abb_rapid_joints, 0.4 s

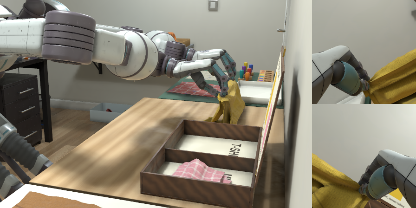R joints 132 28 -108 114 9 -83 105, 838 39 133, 66 0 -75, 75 0 66, 0, tips 21 48 153, 30 64 155, 6 61 153. L joints 101 69 -73 120 3 -51 82, 834 315 129, 67 1 -74, -74 -1 -67, 0, tips 21 -47 154, 30 -65 155, 6 -61 153. Torso joints 281. Base. Camera 998 -1203 438, -29 92 -27, 95 30 0
T_ROB_R: MoveAbsJ [132.1,27.5,-107.6,113.9,8.9,-82.9,104.5], vmax, fine, tool0;
T_ROB_R: g_MoveTo 0.0;
T_ROB_R: Set_thumb [20.6,47.5,153.3];
T_ROB_R: Set_index [29.5,63.8,155.0];
T_ROB_R: Set_middle [5.7,61.5,153.2];
T_ROB_L: MoveAbsJ [101.1,69.1,-72.9,119.9,2.5,-50.8,82.4], vmax, fine, tool0;
T_ROB_L: g_MoveTo 0.0;
T_ROB_L: Set_thumb [21.4,-46.9,153.7];
T_ROB_L: Set_index [30.3,-64.7,155.5];
T_ROB_L: Set_middle [5.6,-60.5,153.2];
Set_torso [281.5];
Set_base [0.0,0.0,0.0];

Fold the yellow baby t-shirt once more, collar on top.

T_ROB_R: MoveAbsJ [131.6,26.8,-109.1,112.1,2.3,-83.4,106.4], vmax, fine, tool0;
T_ROB_R: Set_thumb [26.6,86.2,135.2];
T_ROB_R: Set_index [28.5,37.2,141.8];
T_ROB_R: Set_middle [6.8,51.0,147.2];
T_ROB_L: MoveAbsJ [98.2,67.9,-71.3,118.2,-6.9,-49.4,87.6], vmax, fine, tool0;
T_ROB_L: Set_thumb [26.7,-87.4,134.3];
T_ROB_L: Set_index [28.6,-36.8,142.2];
T_ROB_L: Set_middle [6.8,-50.7,147.7];
Set_torso [280.4];
